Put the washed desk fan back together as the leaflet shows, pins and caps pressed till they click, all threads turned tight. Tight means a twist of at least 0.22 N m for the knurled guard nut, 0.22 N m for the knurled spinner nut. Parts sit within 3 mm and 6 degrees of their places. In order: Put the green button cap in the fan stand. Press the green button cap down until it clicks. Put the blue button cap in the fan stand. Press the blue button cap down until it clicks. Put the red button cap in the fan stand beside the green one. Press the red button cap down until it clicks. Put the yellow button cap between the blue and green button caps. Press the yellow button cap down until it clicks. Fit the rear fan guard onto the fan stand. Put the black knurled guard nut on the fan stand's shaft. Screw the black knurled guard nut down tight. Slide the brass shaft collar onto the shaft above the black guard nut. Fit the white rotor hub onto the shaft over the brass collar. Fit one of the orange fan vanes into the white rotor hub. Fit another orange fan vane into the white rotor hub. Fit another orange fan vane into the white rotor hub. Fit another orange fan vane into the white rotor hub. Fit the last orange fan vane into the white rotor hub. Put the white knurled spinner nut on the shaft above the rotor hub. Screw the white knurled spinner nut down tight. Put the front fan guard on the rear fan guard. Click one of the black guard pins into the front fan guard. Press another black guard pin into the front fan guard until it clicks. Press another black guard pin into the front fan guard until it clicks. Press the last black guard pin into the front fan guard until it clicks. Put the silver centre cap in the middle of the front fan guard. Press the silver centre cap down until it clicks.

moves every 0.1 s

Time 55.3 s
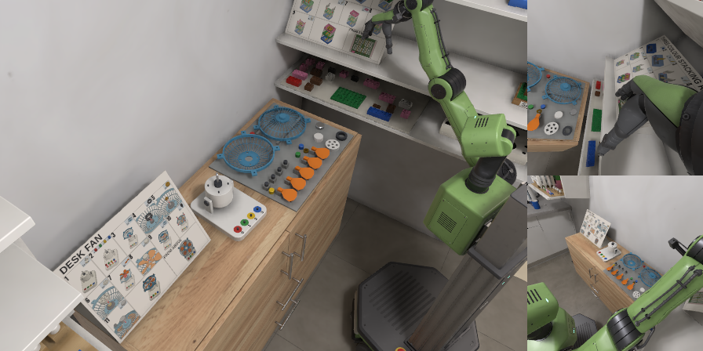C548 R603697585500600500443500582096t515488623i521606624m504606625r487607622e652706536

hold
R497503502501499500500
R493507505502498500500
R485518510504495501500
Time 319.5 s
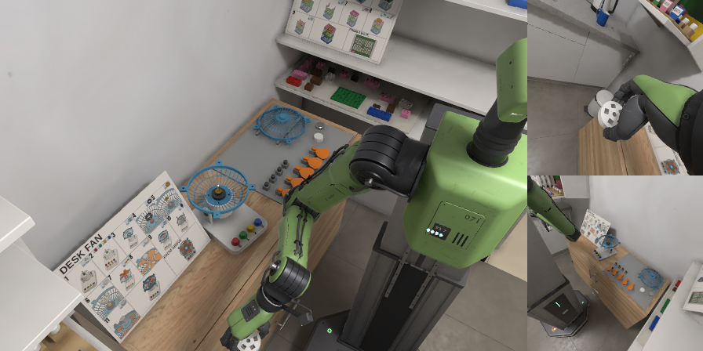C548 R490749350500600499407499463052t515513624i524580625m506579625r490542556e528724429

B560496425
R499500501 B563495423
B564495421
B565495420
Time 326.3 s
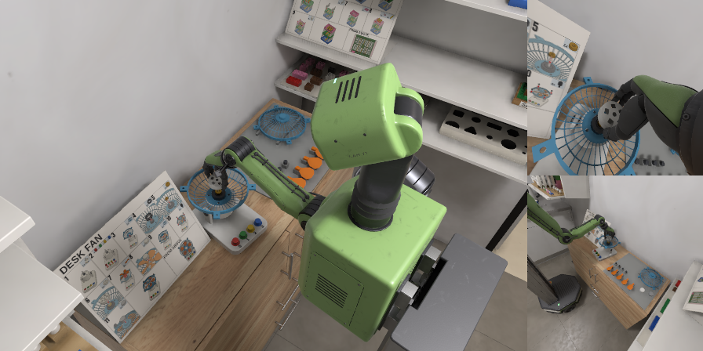C548 R467759483499600499435500576052t515513624i524580625m506579625r490542556e539725420

R500504500
R500504500
R500503500
R500503500
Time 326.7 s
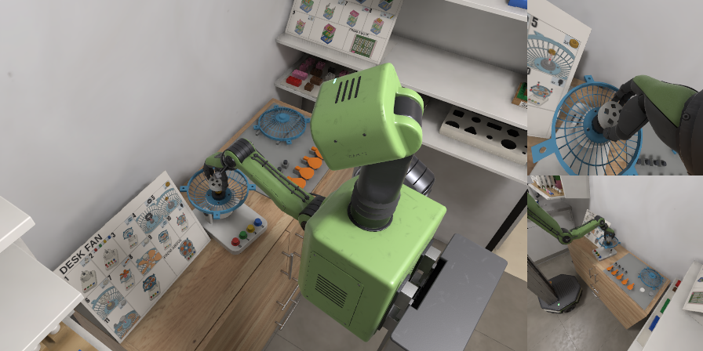C548 R467761483499600499435501576052t515513624i524580625m506579625r490542556e539725420

hold
hold
hold
R500502500
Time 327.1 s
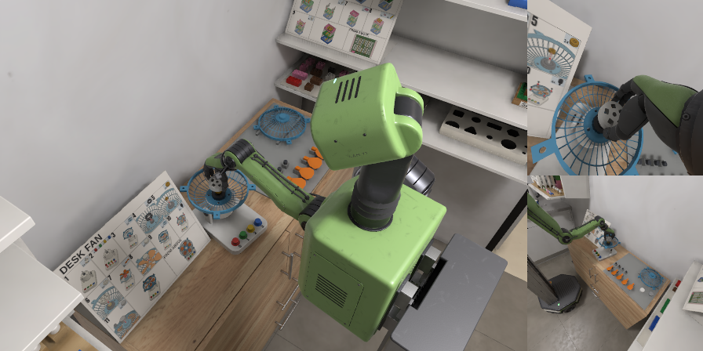C548 R467761483499600499435500576052t515513624i524580625m506579625r490542556e539725420

R500505500
R501508499
R500509499
R500508500
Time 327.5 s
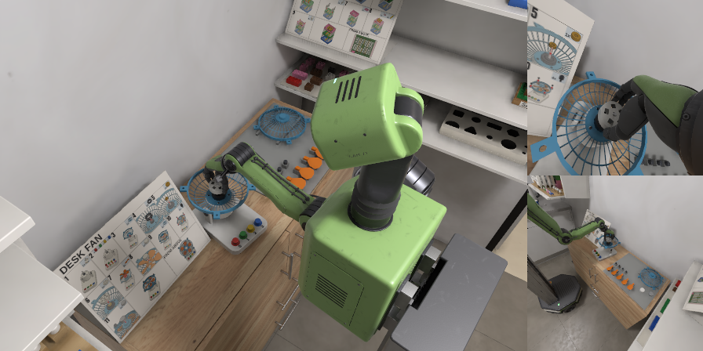C548 R467765483499600499435501576052t515513624i524580625m506579625r490542556e539725419

R500507500
R500507500
R500507500500499500500
R500506500
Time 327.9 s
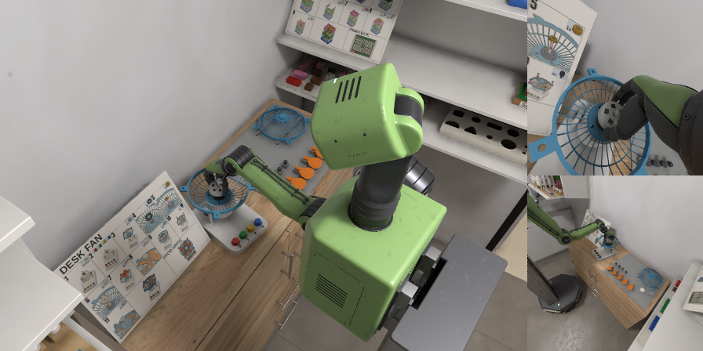C548 R467767483499600499435501576052t515513624i524580625m506579625r490542556e540725419

R500504500
R500502500500500500500
hold
hold
Rt500511499i499494500m500495500r500501500
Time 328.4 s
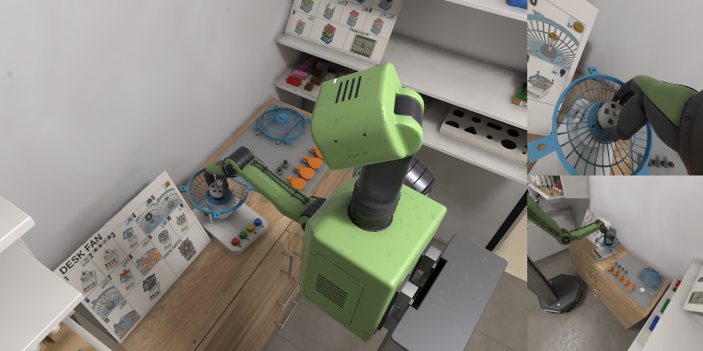C548 R467768483499600499434500576052t515513624i524580625m506579625r490542556e540725419

R500500500t500504500i500498500m500498500
Rt500499500i500501500m500501500r500499500
Rt500498500i500502500m500502500r500499500
Rt500497500i500503500m500503500
Rt500496500i500504500m500504500
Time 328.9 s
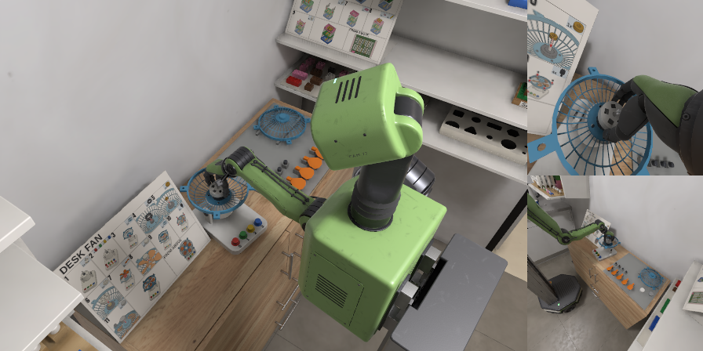C548 R467768483499600499434500576058t515510624i524583626m506582625r490542556e540725419

Rt500495500i500505500m500505500r500499504
Rm500504500r500499505
Rt500498500r500499505
Rr500499506
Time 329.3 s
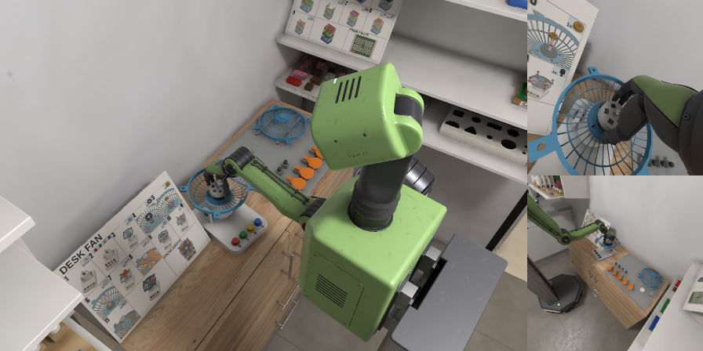C548 R467769483499600499434500576066t515506624i524587626m506587625r490541560e540725419

R500499500
R500494500r500500504
R500488500
R500482500
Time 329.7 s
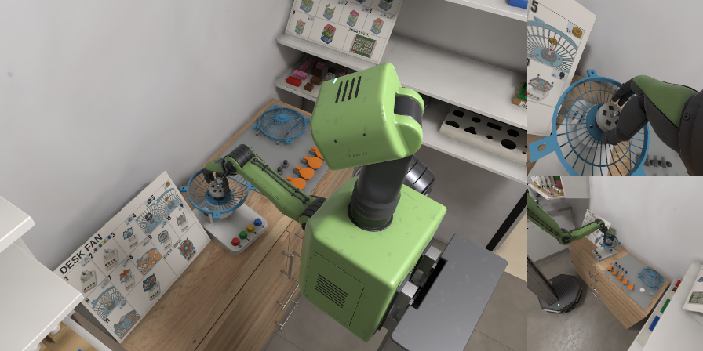C548 R467766483499600499435500576066t515506624i524587626m506587625r490540566e540725419

R500478500500501500500
R501471502500502500500
R504465506499504500500
R510458511499509501500
